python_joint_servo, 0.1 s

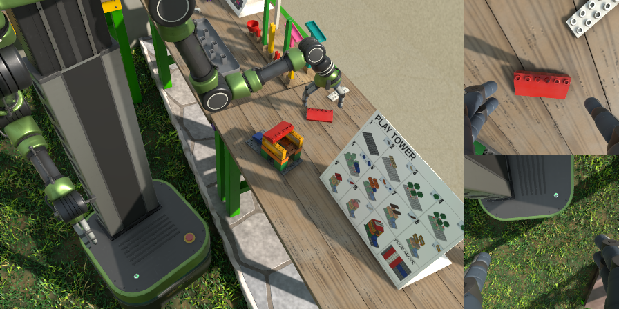R joints 1 -45 112 -1 -107 -2, 72 -221 660, 0 0 -100, 100 0 0, 126, tips 0 -75 146, 12 74 147, -12 74 147. L joints 69 11 98 18 -73 153, 291 684 832, 0 0 -100, 74 67 0, 110, tips 0 64 145, 12 -63 147, -12 -63 147. Torso joints 602. Base. Camera 934 -284 1942, -47 40 -79, 64 77 0
right.servo_j([0.026, -0.781, 1.951, -0.016, -1.869, -0.026])
right.gripper.move(0.126)
right.move_thumb(0.000, -0.075, 0.146)
right.move_index(0.012, 0.074, 0.147)
right.move_middle(-0.012, 0.074, 0.147)
left.servo_j([1.206, 0.188, 1.710, 0.310, -1.266, 2.678])
left.gripper.move(0.110)
left.move_thumb(0.000, 0.064, 0.145)
left.move_index(0.012, -0.063, 0.147)
left.move_middle(-0.012, -0.063, 0.147)
torso.move(0.602)
base.move(0.000, 0.000, 0.000)

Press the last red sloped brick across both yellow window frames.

right.servo_j([0.024, -0.781, 1.951, -0.015, -1.870, -0.024])
left.servo_j([1.206, 0.176, 1.637, 0.319, -1.186, 2.650])
left.move_middle(-0.012, -0.062, 0.147)
